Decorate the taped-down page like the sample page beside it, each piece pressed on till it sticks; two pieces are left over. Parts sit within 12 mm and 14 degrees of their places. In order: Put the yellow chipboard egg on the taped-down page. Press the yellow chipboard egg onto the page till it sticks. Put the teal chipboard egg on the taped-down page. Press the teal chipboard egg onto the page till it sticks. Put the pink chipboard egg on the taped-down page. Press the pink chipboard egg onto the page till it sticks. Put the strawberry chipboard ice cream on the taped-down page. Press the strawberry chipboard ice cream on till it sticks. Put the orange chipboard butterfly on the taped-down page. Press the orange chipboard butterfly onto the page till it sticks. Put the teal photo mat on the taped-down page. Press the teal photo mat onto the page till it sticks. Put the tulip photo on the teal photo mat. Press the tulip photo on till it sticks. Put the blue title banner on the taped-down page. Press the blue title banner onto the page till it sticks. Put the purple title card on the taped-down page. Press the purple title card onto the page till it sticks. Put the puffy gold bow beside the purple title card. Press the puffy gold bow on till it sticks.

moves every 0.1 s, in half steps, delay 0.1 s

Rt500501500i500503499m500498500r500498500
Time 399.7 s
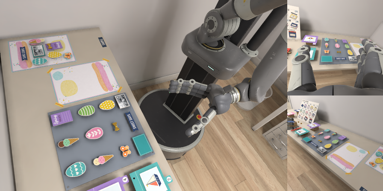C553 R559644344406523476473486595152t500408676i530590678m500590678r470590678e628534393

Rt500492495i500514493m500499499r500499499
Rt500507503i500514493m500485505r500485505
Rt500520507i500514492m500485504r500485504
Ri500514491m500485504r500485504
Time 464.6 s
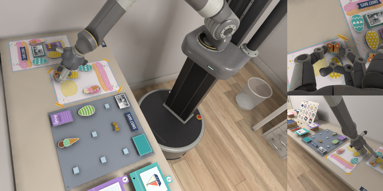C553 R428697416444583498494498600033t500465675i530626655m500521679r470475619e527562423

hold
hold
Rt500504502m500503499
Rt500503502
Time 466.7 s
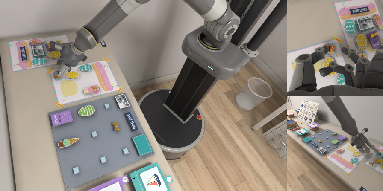C553 R427692422443582510494484598040t500467676i530626655m500531678r470475619e532563406

R498518506506500500500
R499518504
R499510502502500501500
hold
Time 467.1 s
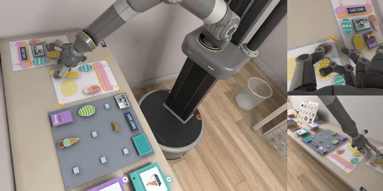C553 R427695423443581513494480598040t500467675i530626655m500531678r470475619e532566404

Rt500499501
Rt500499502
Rt500498502m500511500
Rt500498502m500513501
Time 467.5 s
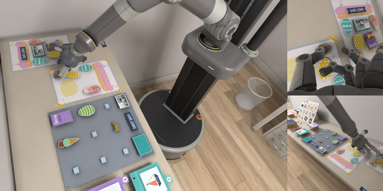C553 R427695423443581513494480598040t500468676i530626655m500531678r470475619e532566404

Rt500497502m500513501
Rt500496501m500512500
Rt500496501m500510499
Rt500496500
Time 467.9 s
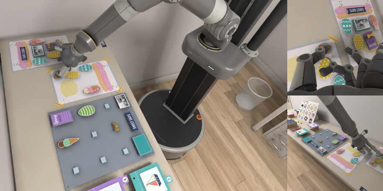C553 R427695423443581513494480598056t500467676i530626655m500547678r470475619e532565404

Rm500504500
Rt500496499
Rt500497499
Rt500498500
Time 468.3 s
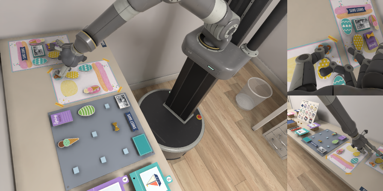C553 R427695423443581513494480598063t500466675i530626655m500552678r470475619e532566404

Rt500500501
Rt500501502
Rt500502503
R501504503t500502503
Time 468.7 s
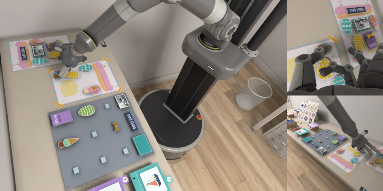C553 R427695423443581513494480598062t500468675i530626655m500553678r470475619e532566404

R502482501500504500500t500501503
R505456498500508500500t500500501
R521442478500514500500t500499499
R541448460499518502500
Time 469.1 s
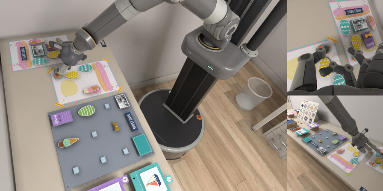C553 R428688423443581515498480598061t500469678i530627655m500553678r470475619e538563396

R554466444499522502500t500499498e579508398
R564486439497524501500e583526393
R570498435497524501500
R573502428497524501500
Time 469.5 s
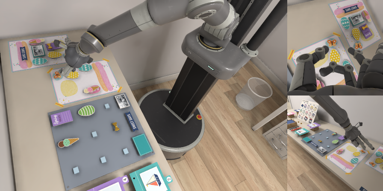C553 R440682411445581522514483598062t500468676i530626655m500553678r470475619e556566375

R576502427499524502500
R575502428499526502500
R575502428497526501500
R575502428497524501500
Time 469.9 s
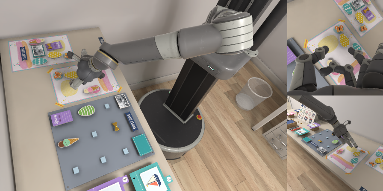C553 R457682395449581530532486594062t500468676i530626655m500553678r470475619e579579356

R577502429497524501500
R577504429497526501500
R575504428497526501500
R575504428497524501500
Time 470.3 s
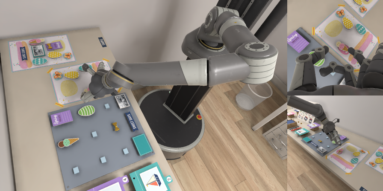C553 R474682379454581537549489586062t500468676i530627655m500553678r470475619e600592348

R574504430498524499500
R576504431496526499500
R574504430496526500500
R574502430497526501500
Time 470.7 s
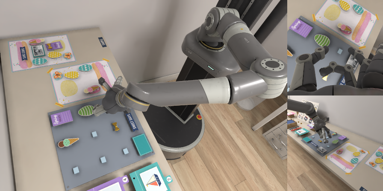C553 R490682364460581542565492576062t500468676i530627655m500553678r470475619e614599347

R576502431498526499500
R574502430498524499500
R573502430496524500500
R574504430496526500500
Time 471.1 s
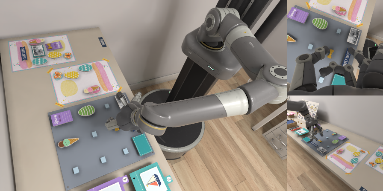C553 R507682348467582547578495563062t500468676i530627655m500553678r470475619e622604347

R574506432496526499500
R572510431496524499500
R564518441498522499500
R550530453498518499500
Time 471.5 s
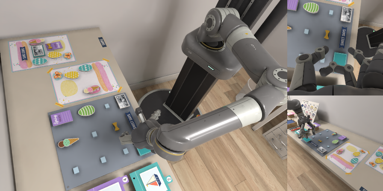C553 R524683333475583550588498548062t500468676i530627655m500553678r470475619e625607347

R533528470498512499500
R513514488
R503504499
hold
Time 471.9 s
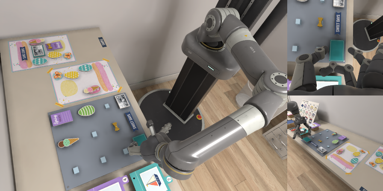C553 R530687328478583551591499541062t500468676i530626655m500553678r470475619e624610347

hold
hold
R497516501
R496532500
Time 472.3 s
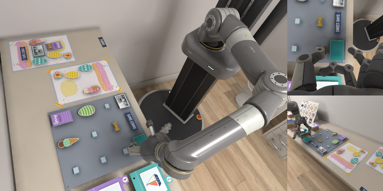C553 R529689328479584551591498541062t500468676i530626655m500553678r470475619e624610347

R497534501
R500528500
R500522500
R500518500
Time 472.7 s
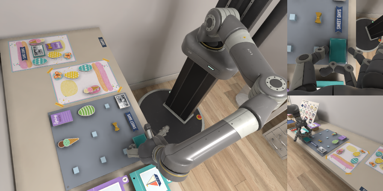C553 R529695328479583551591498541062t500468676i530626655m500553678r470475619e623614347

R502510501
R506502502
hold
hold
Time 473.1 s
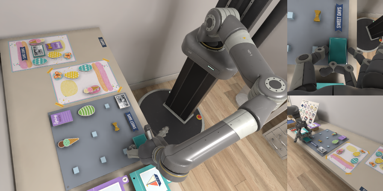C553 R530696328478584551591499541062t500467676i530626655m500553678r470475619e624615347

hold
Rm500493500
hold
Rm500493500
Rt500501500m500494500
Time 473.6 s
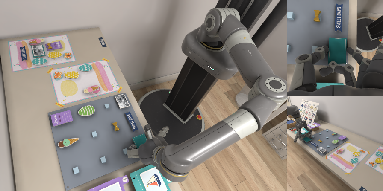C553 R530696328478584551591499541056t500467676i530626655m500546678r470475619e624615347

Rm500494500
Rt500502500m500493499
hold
Rt500503500m500493499
hold
